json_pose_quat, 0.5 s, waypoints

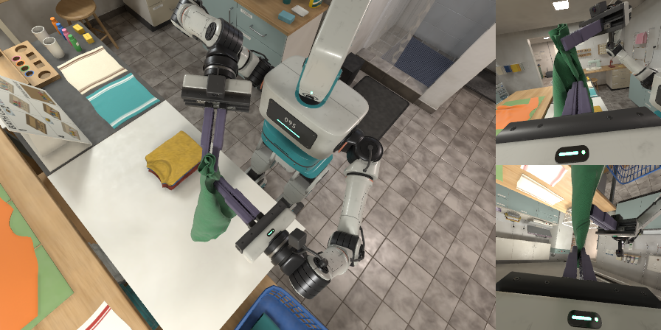R 512 35 564, 73 61 -31, -64 77 0, 6. L 500 49 465, -3 -100 -3, -100 3 0, 2. Base. Camera 624 208 980, -35 -27 -90, -70 71 7
{"right": {"position": [0.512, 0.035, 0.564], "rotation": [0.553, -0.278, 0.759, 0.201], "gripper": 0.006}, "left": {"position": [0.500, 0.049, 0.465], "rotation": [0.500, 0.501, -0.516, 0.482], "gripper": 0.002}, "base": [0.000, 0.000, 0.000]}

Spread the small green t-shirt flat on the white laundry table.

{"right": {"gripper": 0.013}, "left": {"gripper": 0.003}}
